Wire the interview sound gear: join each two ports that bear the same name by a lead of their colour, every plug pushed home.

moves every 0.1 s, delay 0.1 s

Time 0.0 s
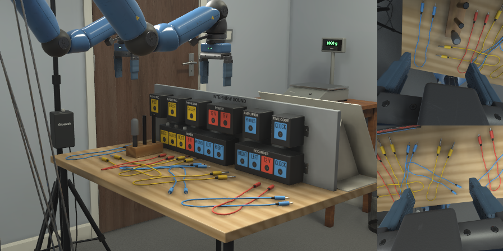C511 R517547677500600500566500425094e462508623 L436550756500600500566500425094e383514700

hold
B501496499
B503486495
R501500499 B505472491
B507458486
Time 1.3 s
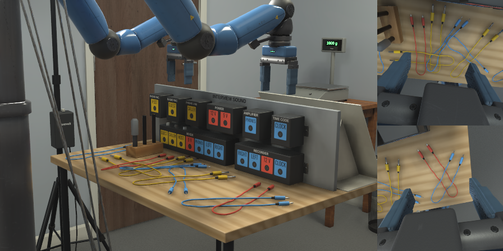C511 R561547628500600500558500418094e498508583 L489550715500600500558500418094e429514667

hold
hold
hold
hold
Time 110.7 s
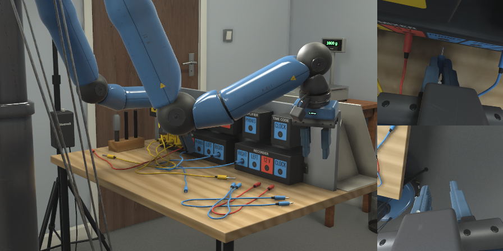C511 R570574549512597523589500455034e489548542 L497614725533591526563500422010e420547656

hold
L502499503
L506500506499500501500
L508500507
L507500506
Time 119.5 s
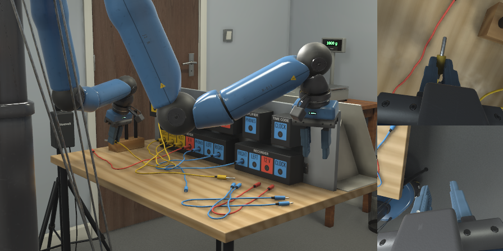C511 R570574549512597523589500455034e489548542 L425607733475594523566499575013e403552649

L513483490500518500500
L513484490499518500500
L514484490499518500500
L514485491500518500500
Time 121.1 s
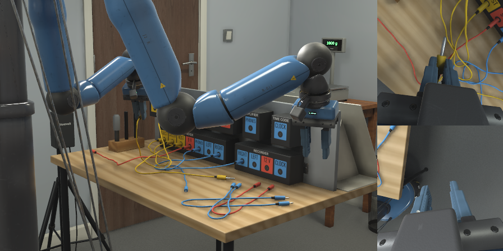C511 R570574549512597523589500455034e489548542 L453581719509594534596500474013e401554641

L522493499500518499500
L526500506500517500500
L530506512500517500500
L532509515500518500500
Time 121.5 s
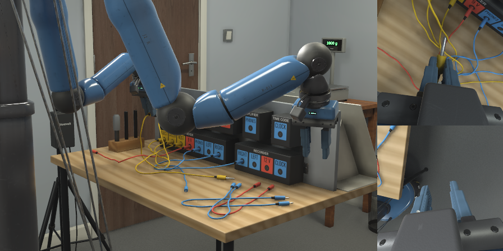C511 R570574549512597523589500455034e489548542 L464579719518594530586500449013e405553645

L532510515500518500500
L532509515500517500500
L531507515500515500500
L525503515500509499500
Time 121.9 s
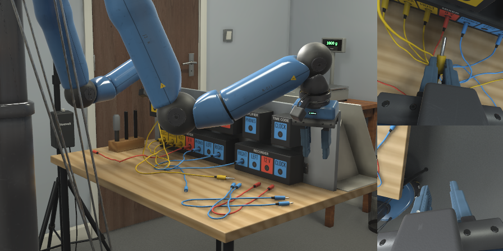C511 R570574550512597523589500455034e489548542 L478583726525594524569500428013e413550654

L519500514500503499500
L510499509
hold
hold
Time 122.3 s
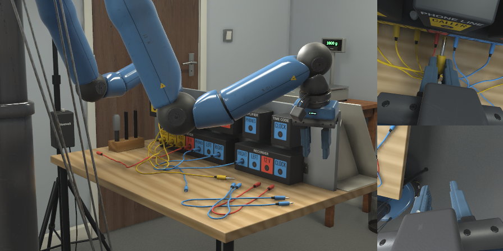C511 R570574550512597523589500455034e489548542 L487584732527594521563500422013e419546660

hold
hold
hold
hold
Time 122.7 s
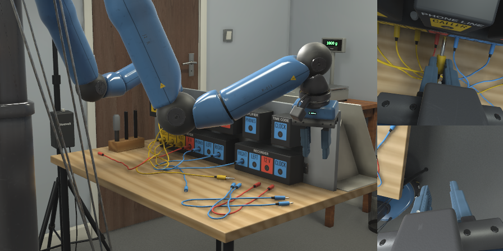C511 R570574549512597523589500455034e489548542 L486584732527594522563500422013e419546660

L505501503500500501500
L509501506
L509500507500500501500
L508499507
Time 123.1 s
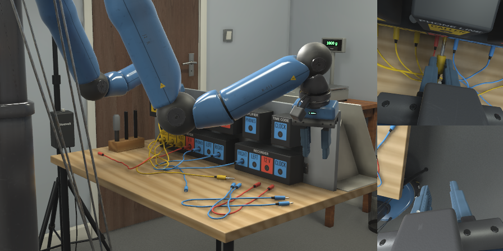C511 R570574549512597523589500455034e489548542 L488585733526594521563500422013e421545662

L510499508
L513499510
L511500509
L512500510
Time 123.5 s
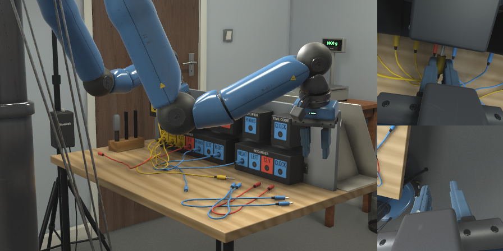C511 R570574549512597523589500455034e489548542 L492584736525595521563501422013e425542665

L510501509501500498500
L511501509
L511500509
L511500509
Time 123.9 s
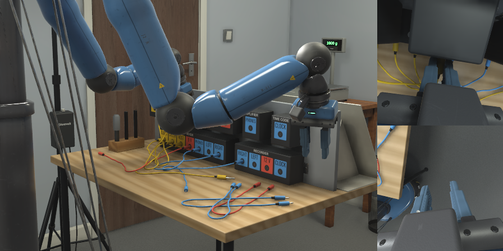C511 R569574549512597523589500455034e489548542 L495584738526594521563500422013e427541668

L509500508502500498500
L508500507503500497500
L504501504
L499502500501500499500
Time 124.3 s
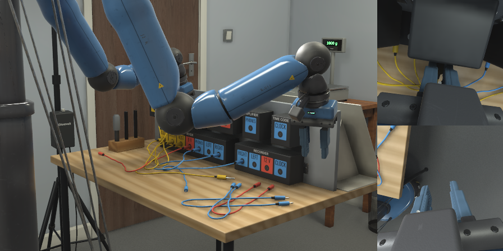C511 R569574549512597523589500455034e489548542 L495584738525595521563500422013e428540669

L499502499
hold
L500502499
hold
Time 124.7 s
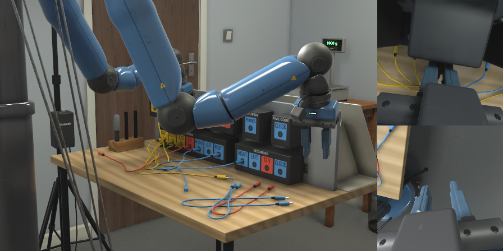C511 R570574549512597523589500455034e489548542 L495584738526594522563501422013e427541668

L500502499500500500514
hold
hold
hold
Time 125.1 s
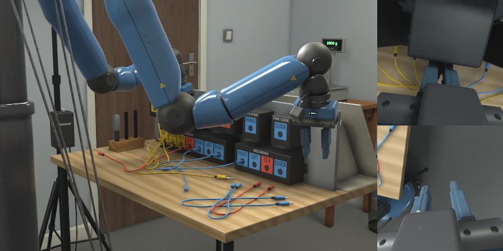C511 R570574549512597523589500455034e489548542 L495584738526594522563501422017e427541667

L499498499
L496488497
L492478495500499500500
L484480497500495500500
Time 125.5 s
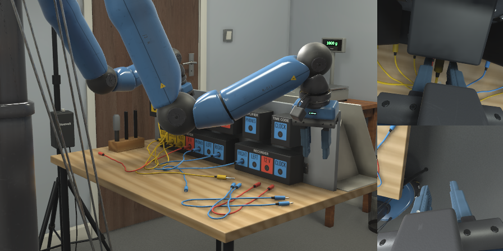C511 R570574549512597523589500455034e489548542 L495583738526594522563501422027e426541667

L476489499500490500500
L472498501499486500500
L470505504499483500500
L468508505500482500500
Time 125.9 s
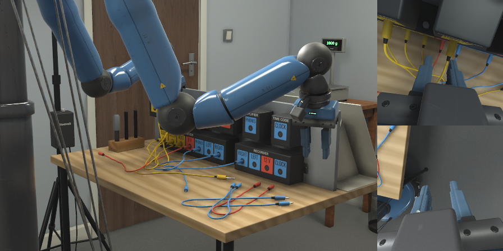C511 R570574549512597523589500455034e489548542 L485577737523594525573500432027e422544664

L469508505501482500500
L469508504500482500500
L469507503500483500500
L469507504500483500500
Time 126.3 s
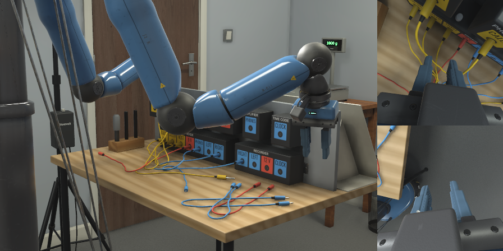C511 R570574549512597523589500455034e489548542 L472581739516594530589500454027e416547660

L469508504500483501500
L468507504500482501500
L468507504500482500500
L469508503500483500500
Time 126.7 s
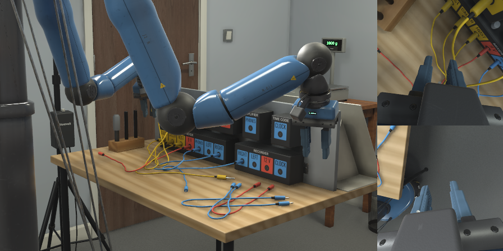C511 R570574549512597523589500455034e489548542 L458584741507594533598500479027e411549657

L469508503500483500500
L469507503500482500500
L468507503500482501500
L469507503500483501500
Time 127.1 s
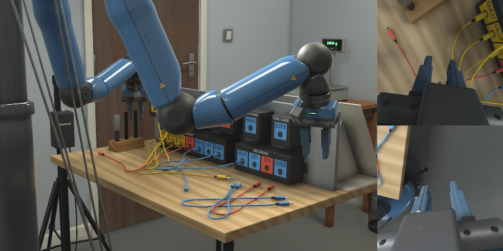C511 R570574549512597523589500455034e489548542 L444587742498594534600500506027e407551655

L469507504500483500500
L469508503500483500500
L469510502501482500500
L469514502501482500500
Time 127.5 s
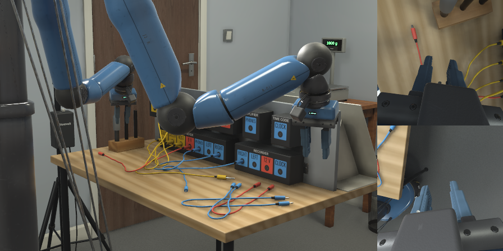C511 R570574549512597523589500455034e489548542 L430591744489594532595500532027e404551654

L469518503500483500500
L472527503500485501500
L477535502500487501500
L486533500500492500500
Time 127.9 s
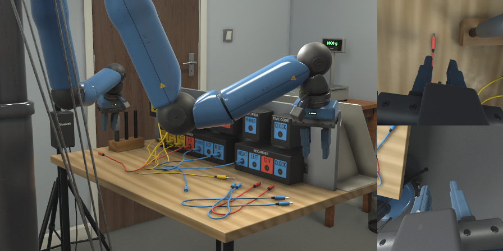C511 R570574549512597523589500455034e489548542 L417599745481594528583500555027e402551653

L495524500
L499513500500499500500
hold
hold
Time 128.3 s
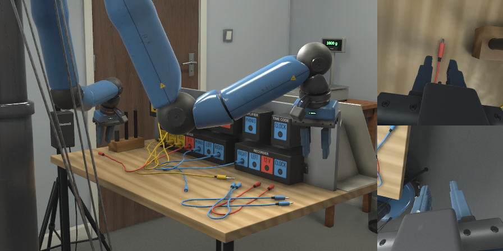C511 R570574550512597523589500455034e489548542 L413611745479594527579500562027e401551653

hold
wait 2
L497508503
L494517507
L494522509
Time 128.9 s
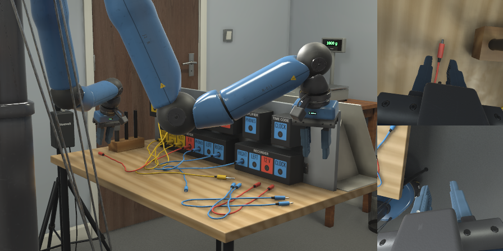C511 R570574549512597523589500455034e489548542 L413612746479594527579500562027e401551654

L495524509
L496520505
L498513502
L500506500
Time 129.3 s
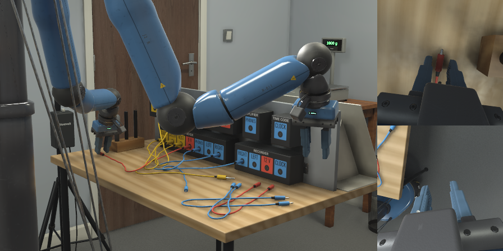C511 R570574550512597523589500455034e489548542 L410622749479594526579500562027e402550658

L500501499501500500500
hold
L500501500500500500473
hold
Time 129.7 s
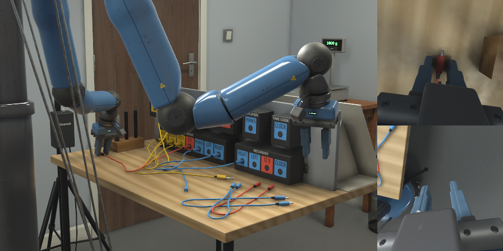C511 R570574549512597523589500455034e489548542 L410623749479594527579500562027e402550658

hold
hold
hold
hold
hold
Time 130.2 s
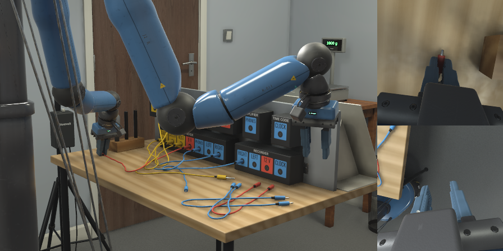C511 R570574549512597523589500455034e489548542 L410623749479594527579500562010e402550658

hold
L500487500
L501472498500501500500
L504464489500505500500
L508463478500510500500
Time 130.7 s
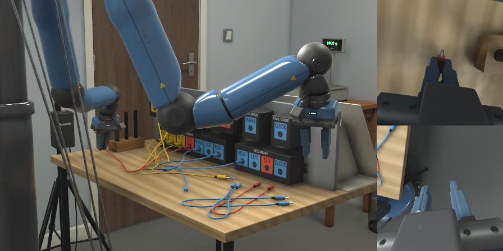C511 R570574550512597523589500455034e489548542 L411615748479594528580500560010e401551656

L512468467500515500500
L515475460500518500500
L517478458499519500500
L518479458499519500500
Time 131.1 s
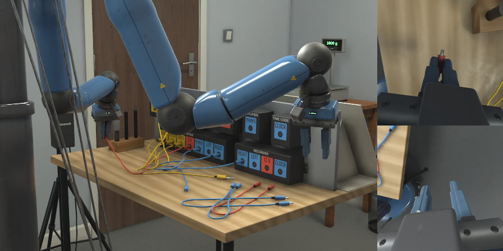C511 R570574549512597523589500455034e489548542 L416602733486594532592499540010e398554642

L521480460500519500500
L526481461500519500500
L530482463499519500500
L534483465499519500500
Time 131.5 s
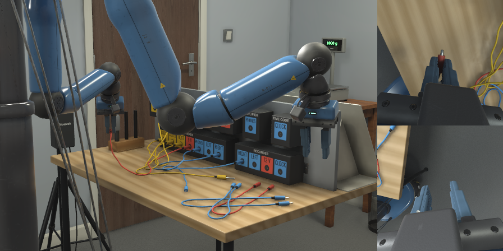C511 R570574549512597523589500455034e489548542 L426593716496594535599500513010e392554628

L537484467500519500500
L539484467500519500500
L540484468499519500500
L540484468499519500500
